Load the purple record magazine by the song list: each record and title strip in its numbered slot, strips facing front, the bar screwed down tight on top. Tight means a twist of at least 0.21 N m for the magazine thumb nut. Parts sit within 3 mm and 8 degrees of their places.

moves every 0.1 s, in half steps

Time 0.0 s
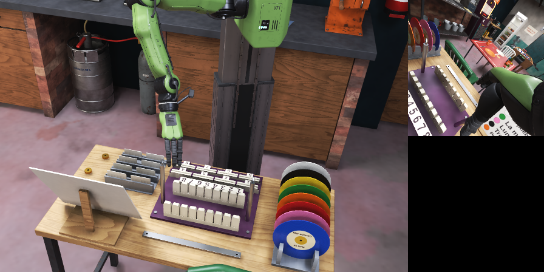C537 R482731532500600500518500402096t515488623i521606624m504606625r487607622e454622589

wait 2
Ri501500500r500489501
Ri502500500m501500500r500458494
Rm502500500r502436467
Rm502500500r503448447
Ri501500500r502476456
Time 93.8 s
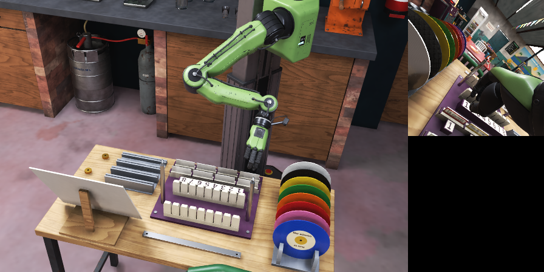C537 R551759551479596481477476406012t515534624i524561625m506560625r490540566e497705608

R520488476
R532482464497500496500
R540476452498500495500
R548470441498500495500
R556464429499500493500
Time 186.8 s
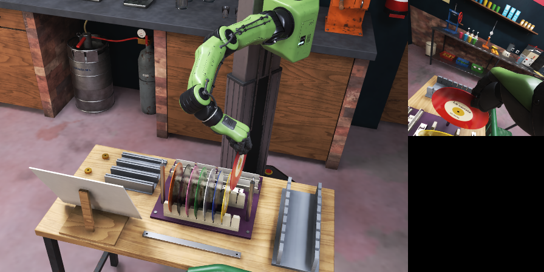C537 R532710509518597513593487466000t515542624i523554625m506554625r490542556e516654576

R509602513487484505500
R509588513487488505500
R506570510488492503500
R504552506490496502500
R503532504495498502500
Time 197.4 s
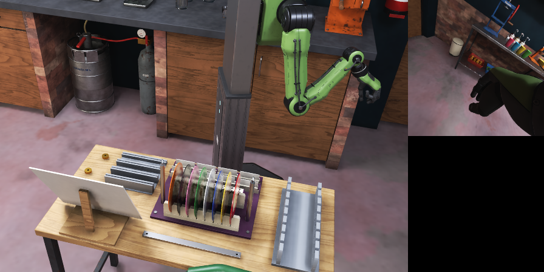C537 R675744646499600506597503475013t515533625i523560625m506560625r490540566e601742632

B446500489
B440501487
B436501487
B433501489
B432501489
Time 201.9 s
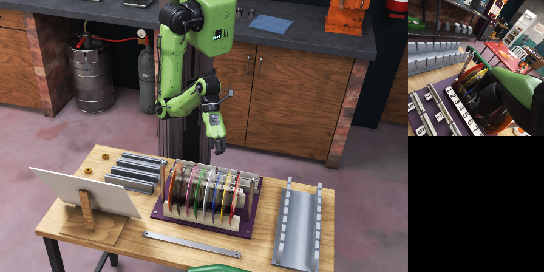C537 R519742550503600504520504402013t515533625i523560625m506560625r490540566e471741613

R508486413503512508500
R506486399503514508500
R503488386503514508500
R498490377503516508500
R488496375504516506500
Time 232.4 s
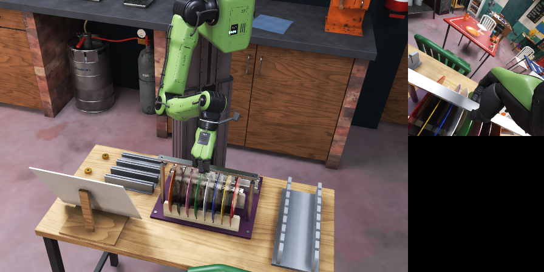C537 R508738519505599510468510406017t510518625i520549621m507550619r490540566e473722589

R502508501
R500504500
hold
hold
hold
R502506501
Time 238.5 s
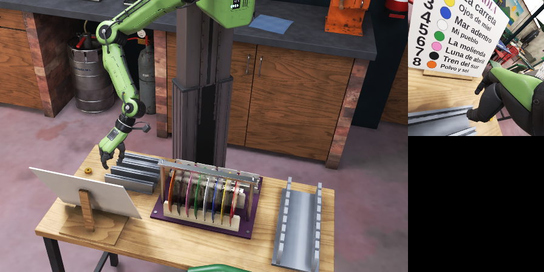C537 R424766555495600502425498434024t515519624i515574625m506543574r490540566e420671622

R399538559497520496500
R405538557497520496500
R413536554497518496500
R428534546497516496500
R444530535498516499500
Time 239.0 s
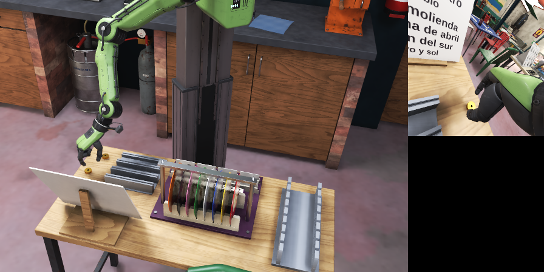C537 R399777569500600501415500448025t515519624i515574625m506543574r490540566e419669626

R469532519498514499500
R491532505500510500500
R501520498500506500500
hold
hold
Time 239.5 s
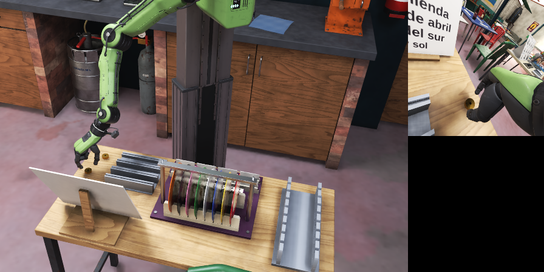C537 R395783572501600500411500455025t515519624i515574625m506543574r490540566e423675626

R496508500501502503500
R494518499501506503500
R496524498500508500500
R499526497500510500500
R500522500500510500500
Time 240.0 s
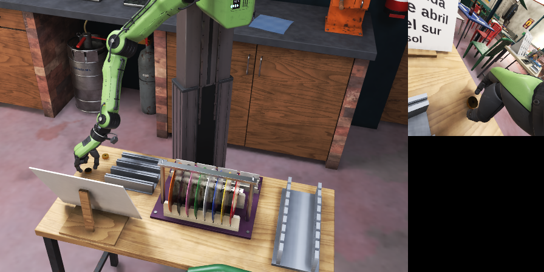C537 R394788571500600500408500460025t515519624i515574625m506543574r490540566e428681624

R500516500500508500500
hold
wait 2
R500500500
Rt500505500i500497500
Rt500506500i500496500
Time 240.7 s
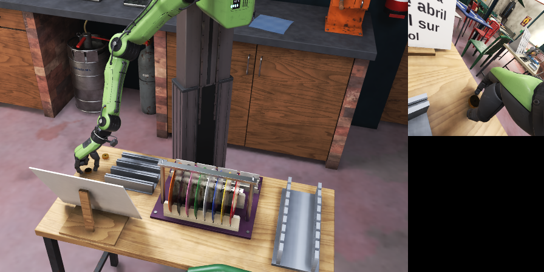C537 R394790571500600500407500464024t515520624i515574625m506543574r490540566e430683623

hold
Rt500505500i500496500
Rt500504500i500496500
Rt500504500i500496500
Rt500504500i500496500
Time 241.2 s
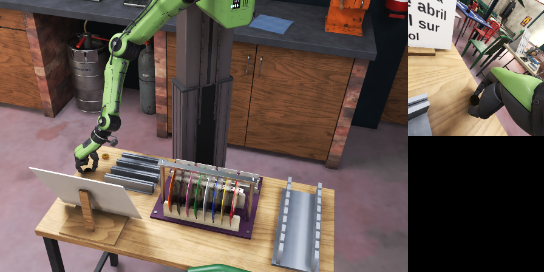C537 R394790571500600500407500464012t515528625i515568625m506543574r490540566e430683623

Rt500504500i500496500
Rt500499500i500498500
Rt500504499i500497499r500500499
Rt500508498i501493498m500500497r500500497
Rt501512496i501490497
R500496500t501511497m500500497r500500497
R499484502500494500500t501511497i501489497m500500497r500500497
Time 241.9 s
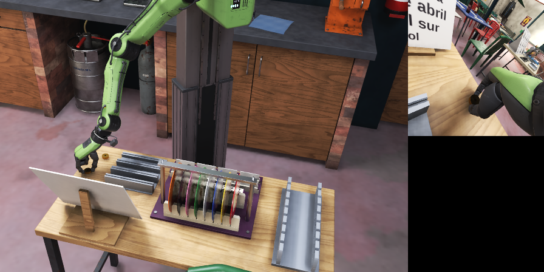C537 R394790571500600500407500464010t515530624i515566625m506543571r490540563e430683623

R502470501500488500500m500500497
R520458490500486500500m500500497r500500497
R540450477501488503500m500500497r500500497
R560444466500492504500
R574440460499496506500m500500497r500501497
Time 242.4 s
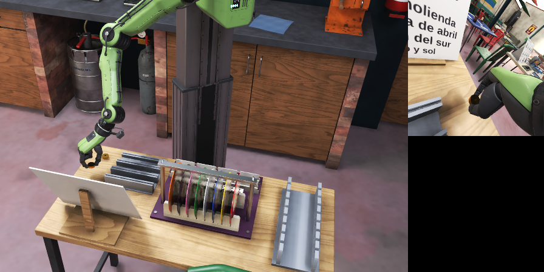C537 R402778567498600500411498454010t515530624i515566625m506543567r490540559e421673625

R585438456499498506500
R593436453499498506500
R595434452497498505500m500501498r500501499
R593434453497500505500
R593432453
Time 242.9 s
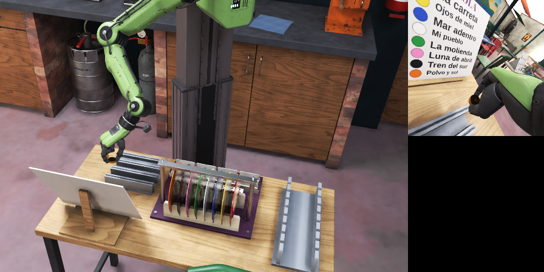C537 R426760555491600498412491453010t515530624i515566625m506544564r490542556e421672621

R595430454499500502500
R593430453
R590430454
R588428453502500496500
R588430453501498494500
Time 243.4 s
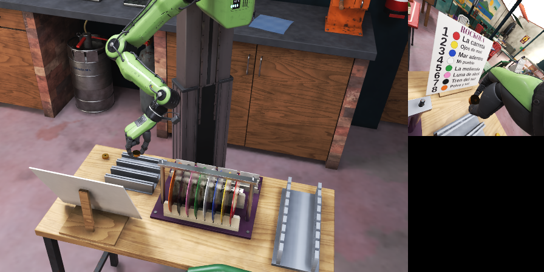C537 R450741542491600498412491453010t515530624i515566625m506544563r490542556e430682612

R584436453502496492500
R578444457502494490500
R565462464504490491500
R550480473503486493500
R526498486501486494500
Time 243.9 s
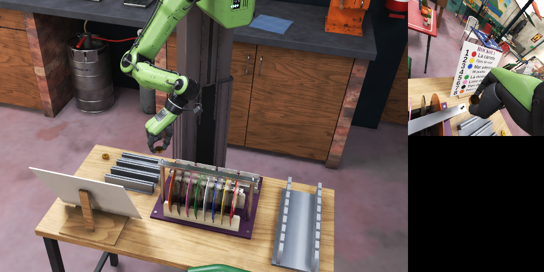C537 R470728532499600500415499447010t515530624i515566625m506544563r490542556e444690602

R508512497499486497500
hold
hold
hold
hold
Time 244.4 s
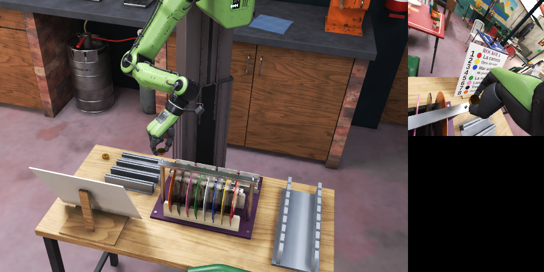C537 R471730531500600500419500441010t515530624i515566625m506544563r490542556e443690603

hold
R499506502500494500500
R501514503500486500500
R502516501500484500500
R504516502500484500500
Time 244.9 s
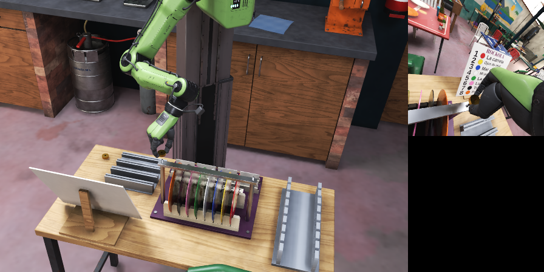C537 R471732531500600500424500435010t515530624i515566625m506544563r490542556e442690605

R504516502500486500500
R502516501500486500500
R500516500500486500500
R500516500500488500500
R500516500500490500500
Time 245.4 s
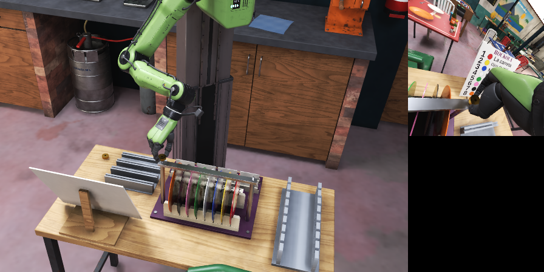C537 R471737532500600500433500426010t515530624i515566625m506544563r490542556e440689608

R502514501500490500500
R502508501
hold
hold
R503500508500496500500t500505499i501494499
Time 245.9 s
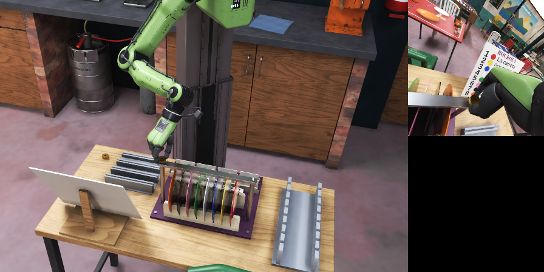C537 R471738532500600500436500423010t515530624i515566625m506544563r490542556e439689609

R504500515500492500500t499500500i500499500
R501500522t500497500i500501500
R497502530500498500500t500495500i500500499
R499500530500496500500t500494500i500499499
R502500528500492500500t500493500i501499499m500499503r500499502
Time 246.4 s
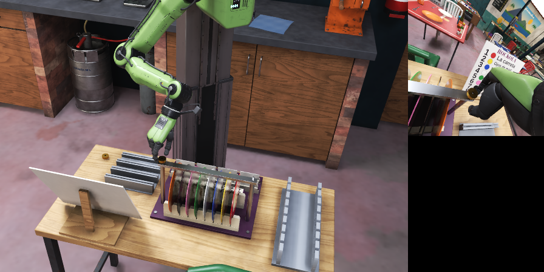C537 R471739537500600500440500420017t515527624i514575625m506544563r490542556e436687613

R509500522500486500500m500500506r500499505
R516500518500480500500m500500506r500498506
R520500509500478500500i502498500m500500506r500499506
R524500500500478500500t500499500m500500505r500499505
R529500489499482497500m500499504
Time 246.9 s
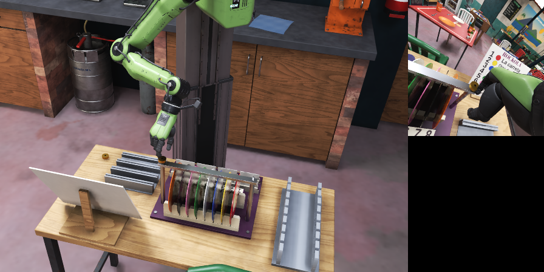C537 R472739542499600501453500412022t515522624i514575625m506543571r490540564e432685616

R533500478499488497500m500500502r500500502
R529500467500496500500i502504501m500500502
R514504465500502500500i501508502
R496506471500508500500i500510502
R484504482500514500500i499510502
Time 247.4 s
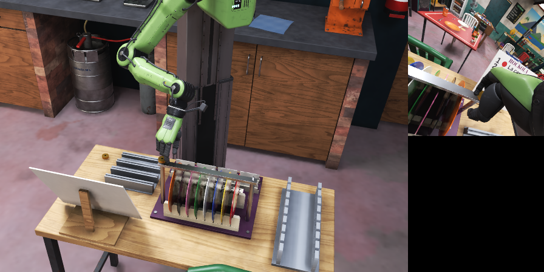C537 R477739535500600500455500411021t515522624i517573626m507543574r490540566e438689613

R483500490500516500500i499503500
R481500498500518500500i498503500
R479500503500518500500
R478500509500516500500i498499500
R480500519502512501500i498497499
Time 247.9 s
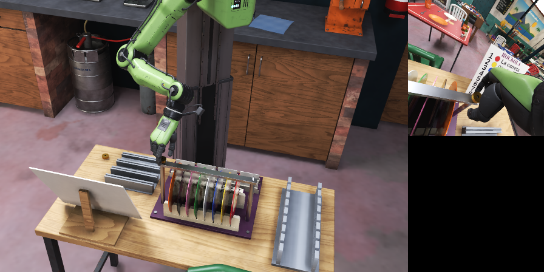C537 R473739533500600500443500418024t515521624i516579626m506543575r490540566e437688611

R487500523i499495499
R496498522500498500500i500495499
R505498522500490500500i500495500
R511500519500482500500
R518500513500478500500i501495500
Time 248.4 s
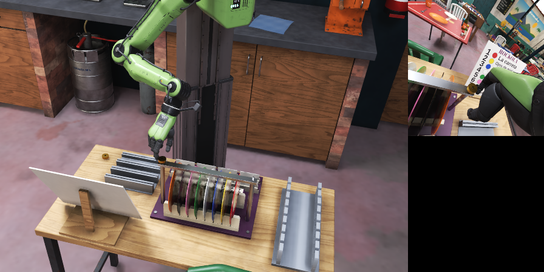C537 R471739540500600500446500416024t515521624i513577626m507543574r490540566e433685615

R524500505500478500500
R529500496498480499500i502493499
R533498482499486497500
R531500471
R518504466500498500500i501506501
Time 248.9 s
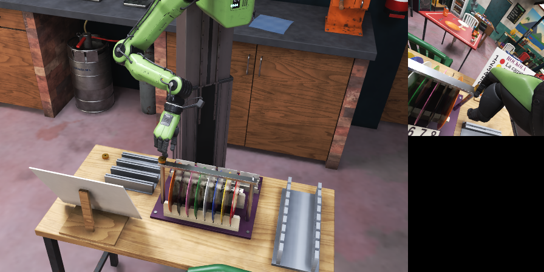C537 R477738539500600500457500410018t515521624i516565624m507543574r490540566e435687615

R503506470500504500500i500509502
R491504478500512500500i500511502
R483504485500516500500i499511502
R480502491500516500500i498509501
R478502499502518501500i498506501
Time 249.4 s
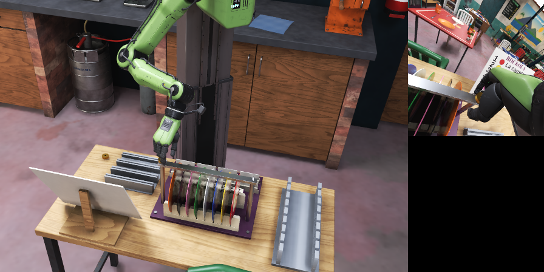C537 R475739533501600499449500414023t515522624i517576626m507543575r490540566e438689612

R477502507502518501500i498503500
R481500513500514500500i499499500
R486498520500508500500i499498499
R492498521500502500500i500496499
R500500520500492500500i500496499
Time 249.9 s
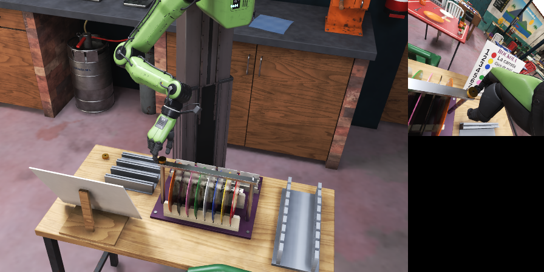C537 R471739537500600500440500420025t515521624i514578626m507543575r490540566e435687613

R509500519500484500500i501495500
R515500516500480500500i501495500
R522500510500478500500
R526500501500480500500i502492500
R533498491499482497500i503491500
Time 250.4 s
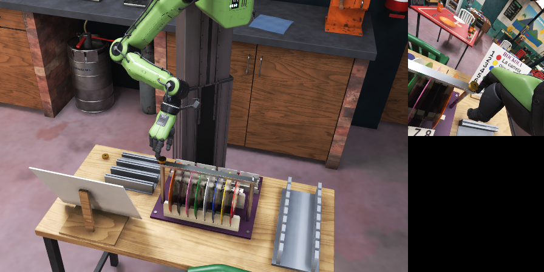C537 R472739541499600501452500412025t515521624i513580625m507543575r490540566e432685616

R537498478i503489499
R540498466499492497500i503490499
R530502459500498500500i502501500
R507508466502506501500i501507502
R488506479501512498500i500508502
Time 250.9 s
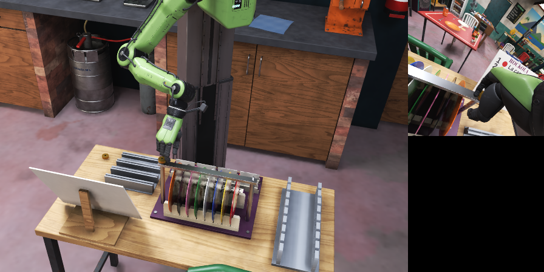C537 R478739534500600500455500411019t515521624i517568625m507543575r490540566e438689613

R477500492500516500500i499504501
R478498499500516500500i498503500
R480500506500518500500i498502500
R479500512502516501500i498499499
R480500519502512501500i498496499
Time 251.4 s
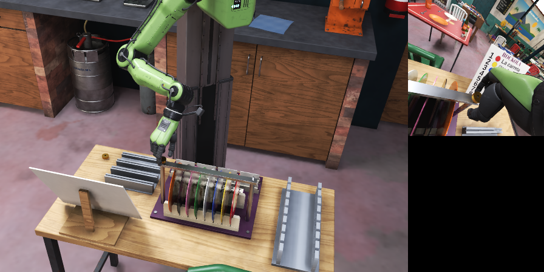C537 R473739534500600500443500418024t515521624i516577626m507543575r490540566e438688611

R486500524500504500500i498494499
R494498526500496500500i499493499
R504498524500488500500i500493499
R513500519500482500500i501495500
R519500511500480500500i501494500
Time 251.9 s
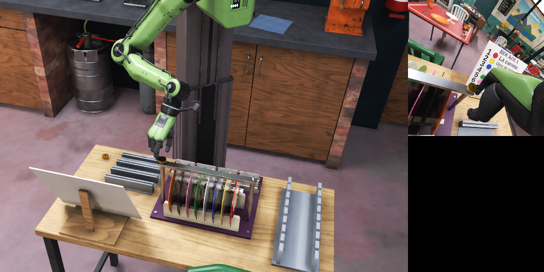C537 R471739540500600500447500415023t515521624i514575625m507543574r490540566e433685615

R525498503500478500500
R531498495498480499500i501494499
R534498483499486497500
R538498471i502492499
R540498461
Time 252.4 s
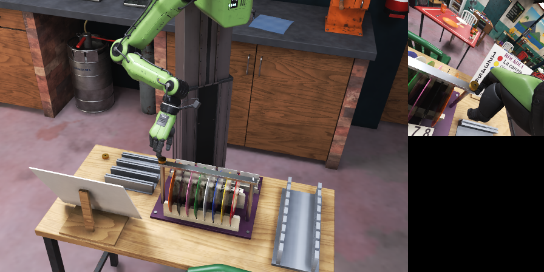C537 R472739541498600501455500411022t515521624i514573625m507543574r490540566e434686616

R539498454497498496500i502493499
R539498450496502494500i502495499
R534498452496506494500i502499499
R529498456496506494500i502503500
R513506491501498503500t500501501 B500500500
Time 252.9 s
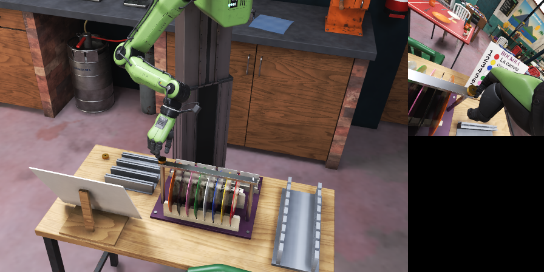C537 R470739538498600502446501416016t515521624i516562623m507543574r490540566e437688613

Ri501508502
R514506489i501507501
R512504488i502507502
hold
R510502498499500497500i502508502
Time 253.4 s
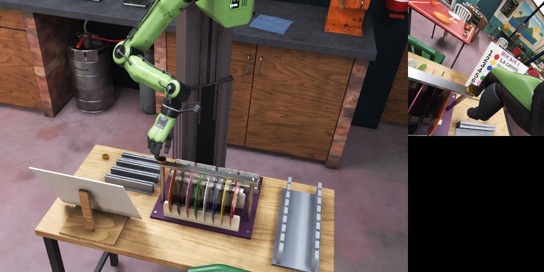C537 R470740538497600502448500415019t515522625i515570625m507543575r490540566e435687613

R504498520496504494500
R496496522497510496500i502502500
R491498505502514501500i501498499
R491500482505504509500i499497499
R494502471508484515500i499497499
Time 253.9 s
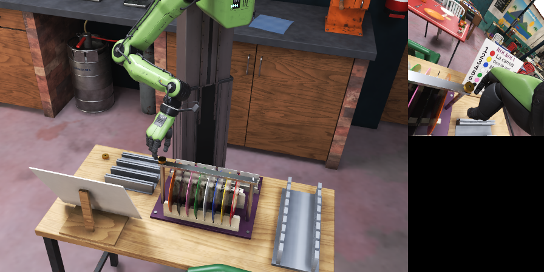C537 R469739539497600502442500418021t515522625i516574626m507543575r490540566e434686614

R500502467511462519500i499497500
R507500470511442523500i499498500
R516498476510424527500
R521500483505410531500
R519502489502424525500
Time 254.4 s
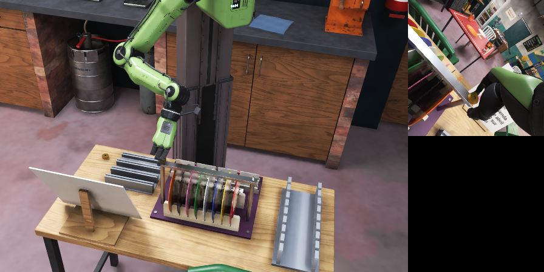C537 R470739532471596501497500400020t515522625i515571625m507543575r490540566e435686612

R509500495500462513500
R503500499
R502502501500498500500
hold
R499500502
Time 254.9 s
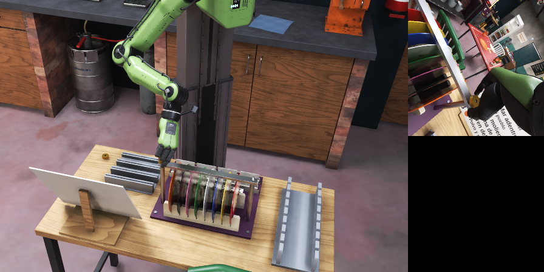C537 R471739531466594496514501401020t515522625i515571625m507543575r490540566e434686612

Rt500506500i500495500
hold
Rt500506500i500495500
Rt500501500i500495500
Rt500503499i500498500
Rt501516495i502486496m500500498r500500499
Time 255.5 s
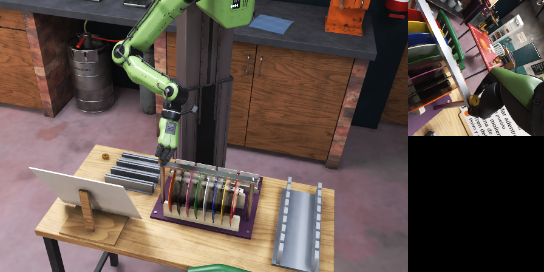C537 R471739531466594496514500401013t515527625i515567626m507543575r490540566e434686612

Rt503528490i505474490m500500497r500500497
Rt504536485i506467485m500500497
R503498499499506497500m500500497r500500497
R504498497501516494500m500500497r500500497
R505498498500522491500t508532486i505468485m500500497
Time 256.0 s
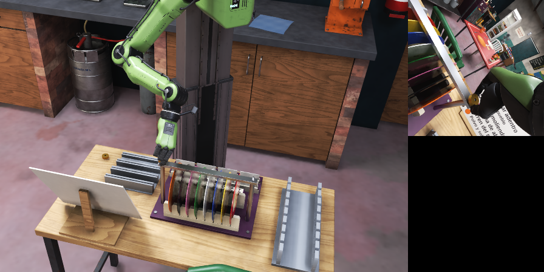C537 R470740531468595498506500400007t511531624i516563625m507543570r490540561e435686612

R505498498500524491500t509532486m500500497r500500497
R505498498500526491500
R505498498499526488500t510533486i505470486m500500497r500501497
R505498498498522490500
R507498499499516493500t511533486m500500497
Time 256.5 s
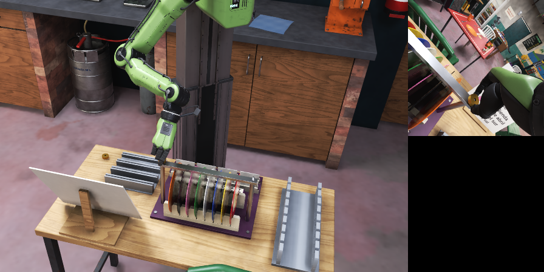C537 R470740531476597503486500401007t511531624i516563625m507544566r490541558e437688611

R507498499500510496500r500501499
R508498497499508497500
R508498497499508497500t512532485m500501498r500501499
R508498497500508496500
R508498497500508496500
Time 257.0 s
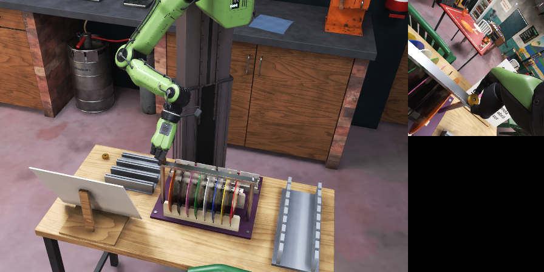C537 R470739531478598505478500402007t511531624i517563625m507544563r490542556e438688610

R508498497498508495500
R508498497498508495500t513532486m500501500r499501499
R508498497500508496500
R509498495500508496500
R509498495498508495500
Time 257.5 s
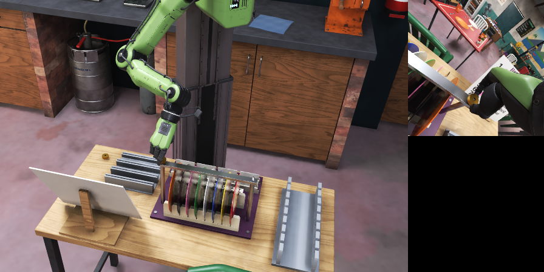C537 R470739532482598506470500405008t513531624i516563625m507545563r489543555e438689610

R509498495498508495500
R509498495498508495500
R509498495498508495500
R509498495498508495500
R510498494498508495500t512533485i505470486
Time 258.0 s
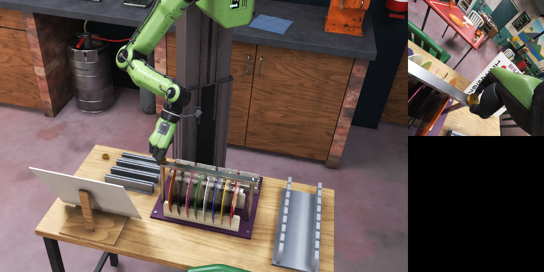C537 R470739532485599506463500407008t513531624i516563625m507545563r489543555e439689610

R510498494500508496500
R509498495498508495500
R510498494498508495500
R510498494498508495500
R510498494498508495500
